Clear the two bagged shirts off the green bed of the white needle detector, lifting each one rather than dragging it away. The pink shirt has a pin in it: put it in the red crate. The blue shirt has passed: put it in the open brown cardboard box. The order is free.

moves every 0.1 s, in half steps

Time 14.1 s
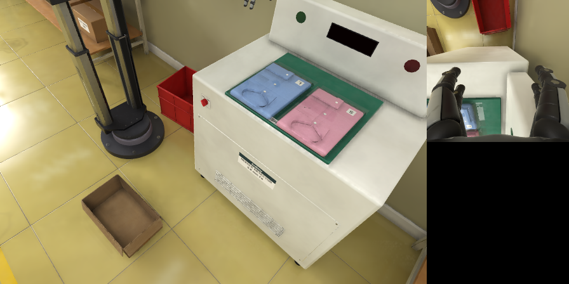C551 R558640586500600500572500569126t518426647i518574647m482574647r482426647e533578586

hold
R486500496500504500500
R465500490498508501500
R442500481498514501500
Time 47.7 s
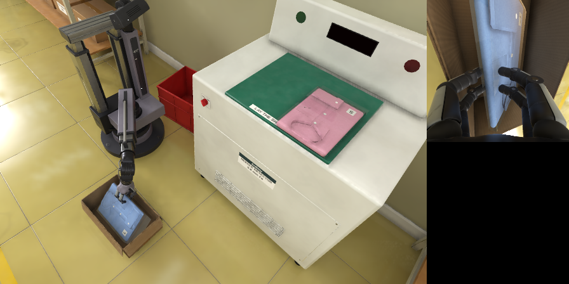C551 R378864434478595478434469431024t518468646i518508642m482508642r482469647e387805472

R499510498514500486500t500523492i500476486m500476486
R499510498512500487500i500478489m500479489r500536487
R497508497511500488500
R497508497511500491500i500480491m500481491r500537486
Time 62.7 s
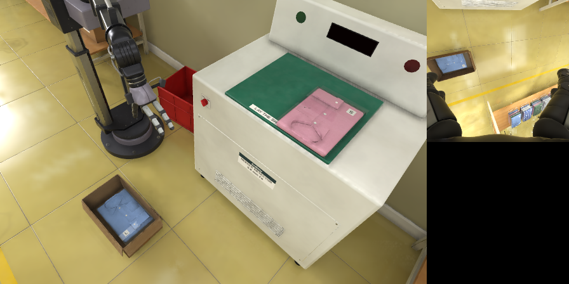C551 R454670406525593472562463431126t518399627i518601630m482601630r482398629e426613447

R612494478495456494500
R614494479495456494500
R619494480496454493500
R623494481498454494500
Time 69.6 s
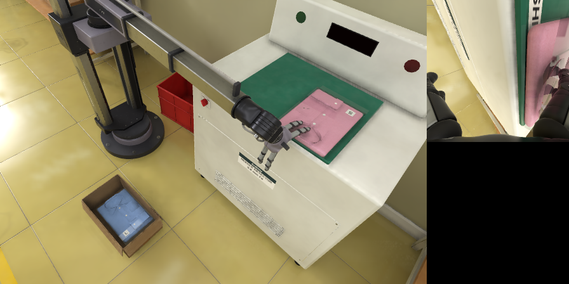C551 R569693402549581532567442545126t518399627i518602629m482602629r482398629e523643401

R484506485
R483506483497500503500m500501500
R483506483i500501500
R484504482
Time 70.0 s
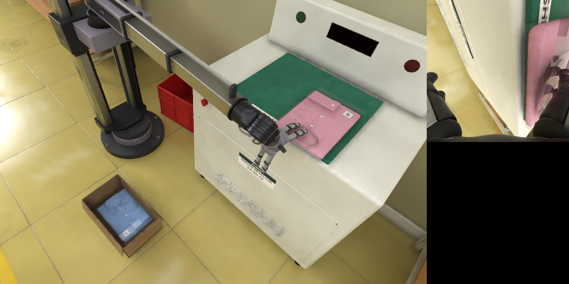C551 R566693399548582532568442546126t518399627i518603628m482604628r482398629e520643399

R486504483i500499501m500498501
R484502485i500497502
R487498488502500499500i500496503m500496503
R494490492505500493500i500495504m500496503
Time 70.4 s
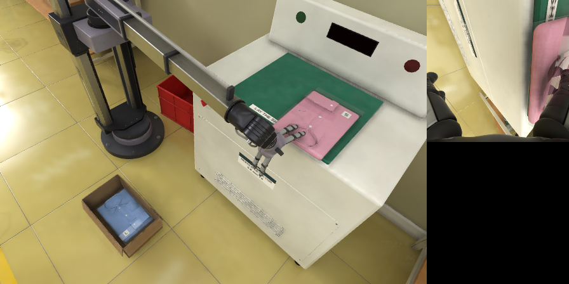C551 R563693396548581532567442546126t518399627i518603628m482603628r482398629e518643396

R502484499508500491500m500497502
R505480503508500488500i500499501m500499501
R507482505507500489500i500501499m500501499
R505488503506500492500m500502499
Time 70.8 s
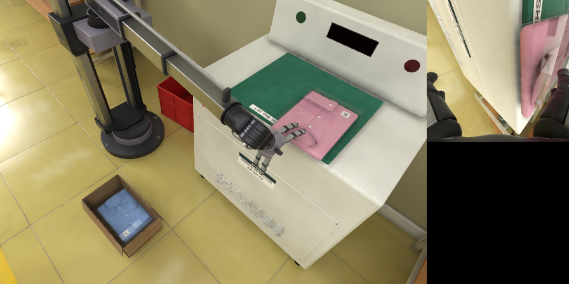C551 R564689397554576536563435542126t518399627i518601630m482601630r482398629e515643394

R504492502503500495500
hold
R501500502502500499500i500501499
hold
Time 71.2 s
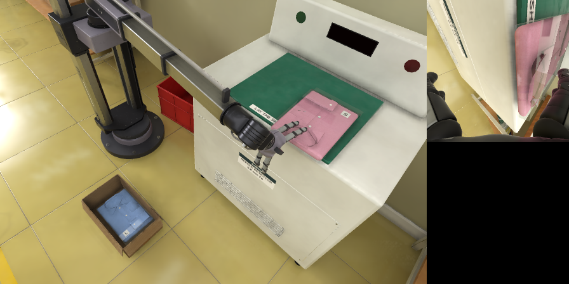C551 R565688397556574538561432541126t518399627i518601629m482603629r482398629e515643393

R500500500
R503496503502500499500t500505504i500494504m500494504r500506504
R508490509503498495500
R517484517505498490500i500494503r500505503
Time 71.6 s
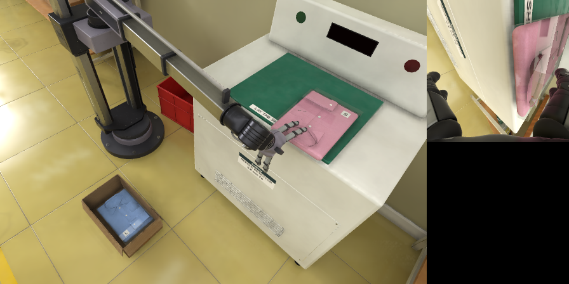C551 R566687398557572539560431540126t518402630i518597632m482598632r482402631e515643393

R524478522508498488500t500506505i500495503m500496502r500505503
R525474523510498487500t500506505i500495503r500505503
R522472523510496487500i500495504m500496502r500505503
R518476518508496488500t500505504i500496503m500496502r500504503
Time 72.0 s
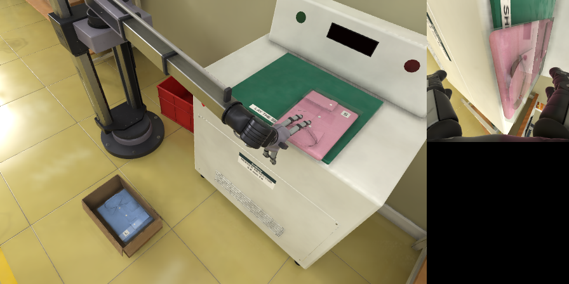C551 R570682403563564544552423537126t518409635i518591636m482593634r482408635e516643395

R514482514507498489500t500505503i500494504m500496502r500504502
R509488511505500493500t500505504i500493505m500496503r500506504
R504494505t500504503i500494504m500495504r500506504
Rt500504503i500494504m500495504
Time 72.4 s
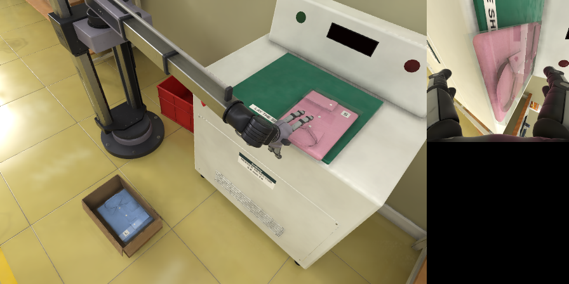C551 R573679405566559547548419535126t518415640i518584641m482589637r482413639e517643396

Rt500504503i500494504m500494504r500504503
Rt500504502i500494503m500494504r500504503
Rt500504502i500494503m500494503r500505503
Rt500504502i500494503m500495503r500505503
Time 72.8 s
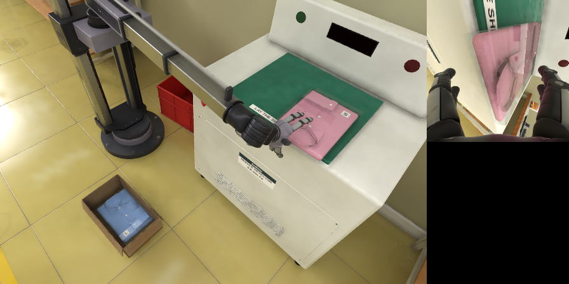C551 R573679405566559547548419534126t518420643i518577645m482582642r482418642e517643396

Rm500495503r500505503
Ri500496501r500505502
Rt500502502i500495501m500496503r500505503
Rt500503502i500495500m500495502r500504502
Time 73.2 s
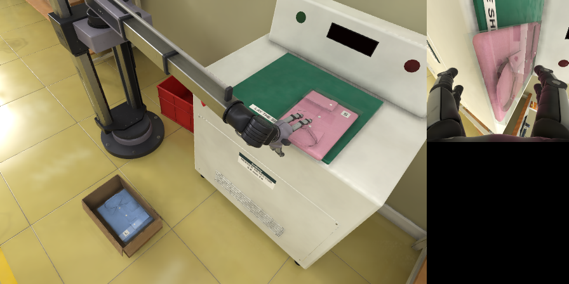C551 R573679405566559547548419534126t518422645i518571647m482577645r482424645e517643396

Rt500504502i500496500m500494502
Rt500505501i500496500m500494501r500504501
Rt500505500i500496499m500495500r500506500
Rt500504500i500496500m500496500
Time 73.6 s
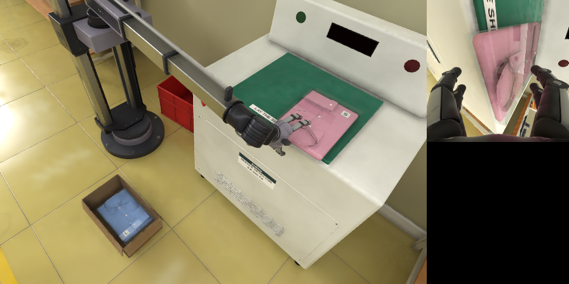C551 R573679405566559547548419534121t518429647i518565647m482569647r482429647e517643396

Rt500504500i500496500m500496500r500504500
Rt500504500i500495500m500496500r500505500
Rt500504500m500496500r500505500
Rt500504500i500496500m500496500r500504500
Rt500504500i500495500m500496500r500504500
Rt500504500i500495500m500496500r500504500
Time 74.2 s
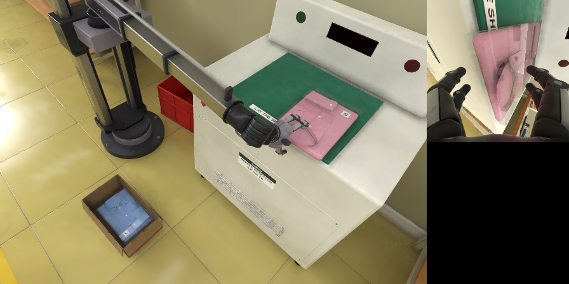C551 R573679405566559547548419534105t518437647i518558647m482562647r482438647e517643396

Rt500504500i500495500m500496500r500504500
Rt500504500i500495500m500496500r500504500
Rt500504500i500495500m500496500r500504500
Rt500504500i500495500m500496500r500504500
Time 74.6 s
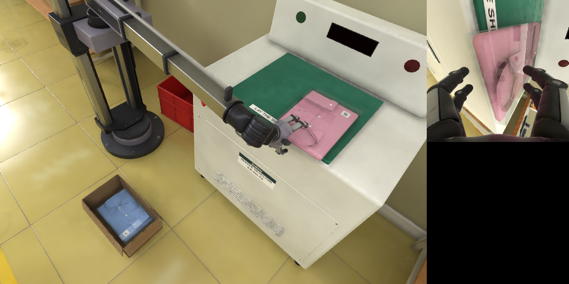C551 R573679405566559547548419534093t518442647i518552647m482557647r482443647e517643396

Rt500504500i500495500m500496500r500505500
Rt500504500i500495500m500496500r500505500
Rt500504500i500495500m500496500r500505500
Rt500504500i500495500m500496500r500505500
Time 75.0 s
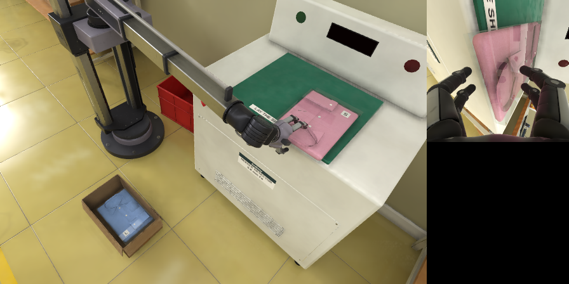C551 R573679405566559547548419534083t518447647i518546647m482552647r482449647e517643396

Rt500504500i500495500m500496500r500505500
Rt500504500i500495500m500496500r500505500
Rt500504500i500495500m500496500r500505500
Rt500504500i500495500m500496500r500505500
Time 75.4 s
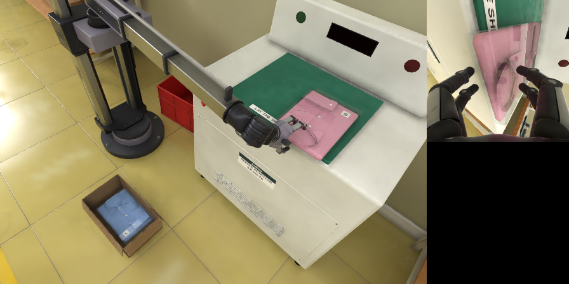C551 R573679405566559547548419534072t518452647i518540647m482548647r482454647e517643396

Rt500504500i500495500m500496500r500505500
Rt500503500i500495500m500496500r500505500
Rt500504500i500495500m500495500r500505500
Rt500505500i500495500m500495500r500505500
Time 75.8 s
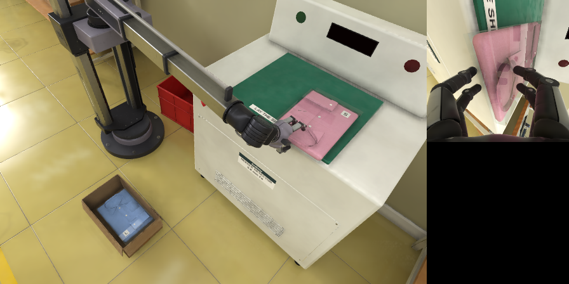C551 R573679405566559547548419534062t518456647i518534647m482543647r482460647e517643396

Rt500505500i500495500m500495500r500505500
Rt500505500i500495500m500495500r500505500
Rt500505500i500495500m500495500r500505500
Rt500505500i500495500m500495500r500505500
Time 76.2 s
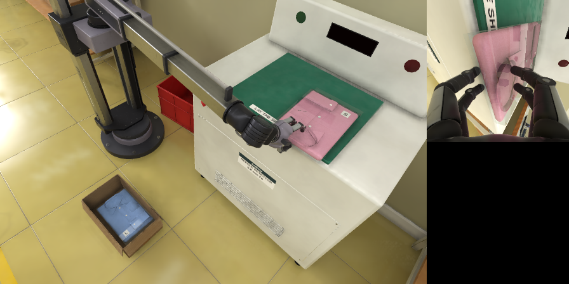C551 R573679405566559547548419534051t518463647i518530647m482537647r482466647e517643396

Rt500505500i500500499m500495500r500505500
Rt500505500i500501500m500495500r500505500
Rt500505500m500494500r500505500
Rt500499500m500494500r500505500
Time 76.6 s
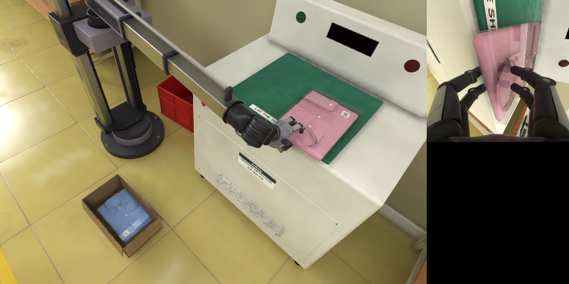C551 R573679405566559547548419534046t518468647i518530647m482531647r482471647e517643395

Rm500494500r500500499
Rt500506499i500492498m500492498r500508498
Rt500519496i500477493m500478493r500523493
Rt500528491i500465486m500465485r500537485
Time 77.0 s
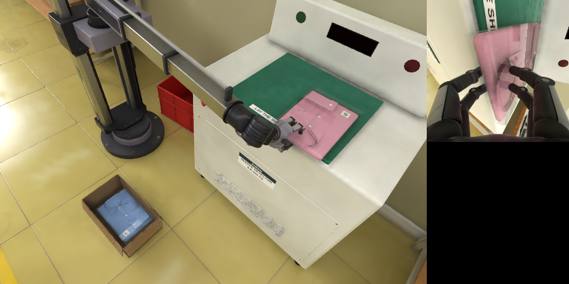C551 R573679405566559547548419534040t518471646i518527646m482528647r482474646e517643396

Rt500528490i500462483m500461482r500539482
Rt500524490i500462482m500461481r500535483
Rt500520492i500463482m500462481r500532484
Rt500517493i500466484m500465483r500530485
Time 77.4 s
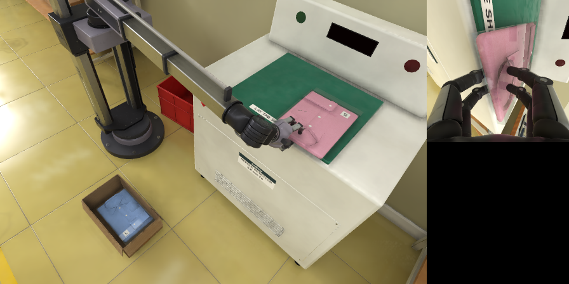C551 R573678405567557548546418533028t518479644i518523645m482523645r482480645e516643395

hold
hold
hold
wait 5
R503502500500500500500
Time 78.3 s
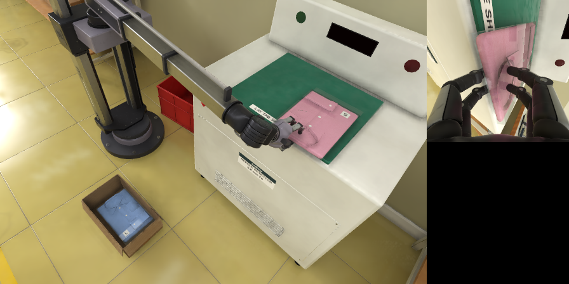C551 R573677405567557548546418533028t518479644i518523645m482523645r482480645e516643395

R504494502503500497500
R505484503506500492500
R504476502508500488500
R503470500510500487500
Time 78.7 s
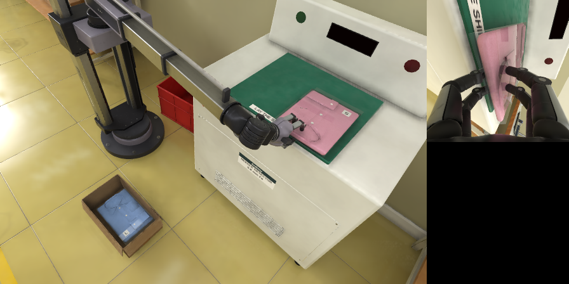C551 R574673405571549551539413528024t518480643i518521645m482521645r482481643e515643394

R501464502513500484500
R503458503513498481500
R505454503513500481500t500514495r500527488
R505452503514500480500
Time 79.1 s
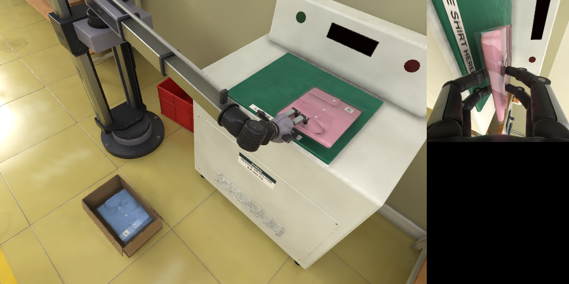C551 R575664406576534555528406520021t518482642i518520645m482521645r482484642e513643392

R507450505514500480500t500512496i500469483m500467482r500525490
R508450506514500480500
R511450507514500480500
R509454508513500481500
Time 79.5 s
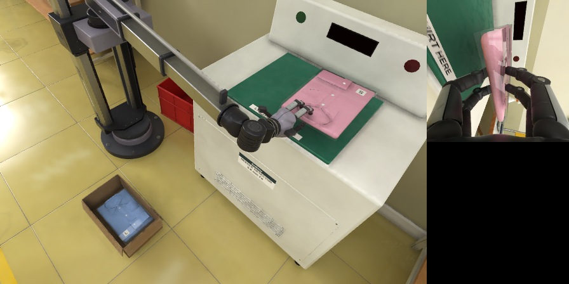C551 R577654408580519558515402511021t518482643i518520645m482521645r482483642e513643392

R509460508510500484500
R508468506508500488500t500512496r500525491
R505476503508500491500
hold
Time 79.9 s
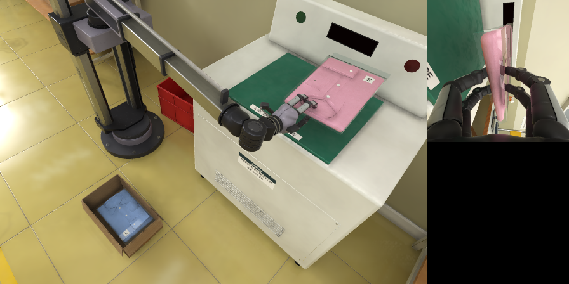C551 R578649409581510558508401506021t518482643i518519645m482520645r482483642e513643393

R501492502
hold
R500494500502500496500
hold
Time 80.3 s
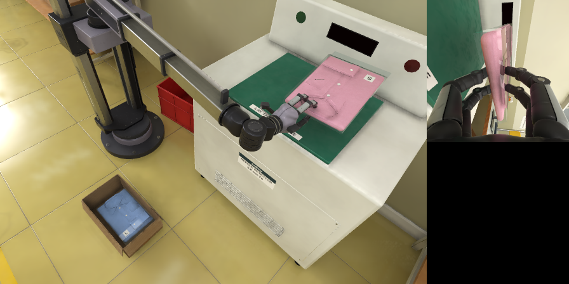C551 R579649409581509558507400505021t518482643i518519645m482520645r482483642e514643393

hold
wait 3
R498494501
hold
hold
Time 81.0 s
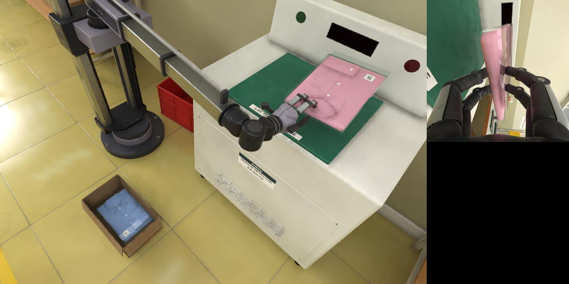C551 R578648409581509558507400505021t518482643i518519645m482520645r482483642e513643393

Rt500512496i500469482r500525491
hold
R500500500
R500512500e500514500
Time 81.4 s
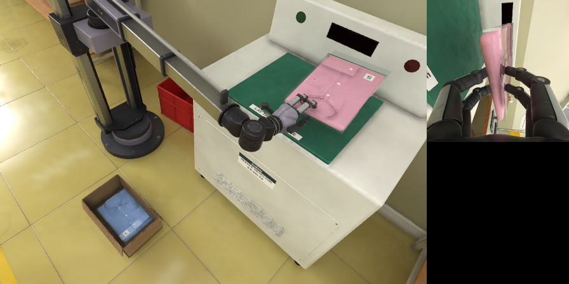C551 R578649409581509558507400505021t518481643i518519645m482520645r482482643e513643393

R500522500e500524500
R500522500e500524500
R500510500
hold
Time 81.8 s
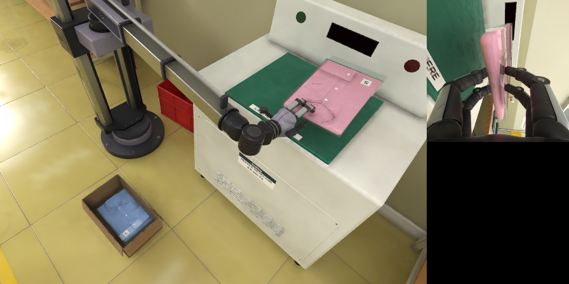C551 R579653409581509558507400505021t518481643i518519645m482520645r482482643e513648393

hold
hold
hold
R485498516502498499500
R469502534500494500500t500512496m500467481r500525491
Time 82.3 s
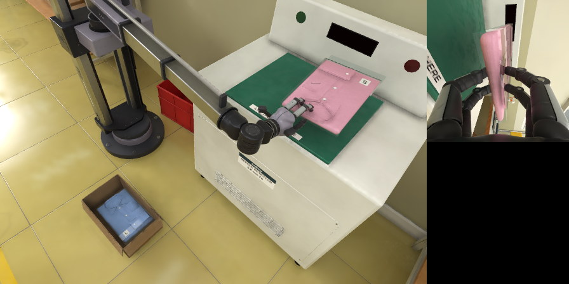C551 R576654411580510559508400506021t518481643i518519645m482520645r482482643e513648394

R453504550499492498500
R444506558497490500500
R430506572498488501500
R420504584497486503500
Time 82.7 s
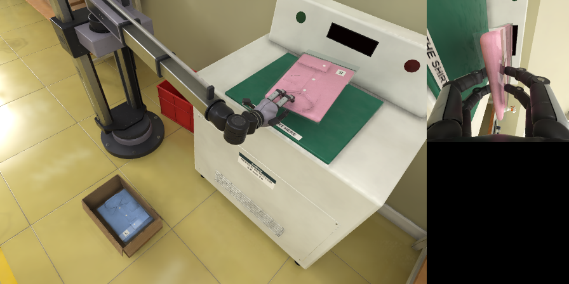C551 R563656425575512565509401509021t518481643i518518645m482519645r482482643e503648403

R413506592497486503500
R412508594497486503500
R410506595496484501500
R410506595496484501500
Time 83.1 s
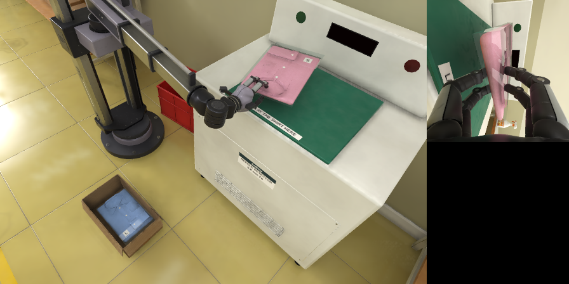C551 R543658446568516572509401513021t518481643i518518645m482519645r482482643e488648419

R412508594497484503500
R410508598495484504500
R413506601496484501500
R417506603496484501500
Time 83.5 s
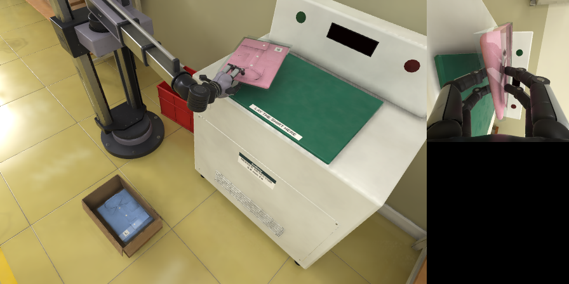C551 R524661467559521578510402518021t518481643i518518644m482519645r482482643e474648436

R421508602496486501500
R423508607496486501500
R429506611497486500500
R435506615497484500500
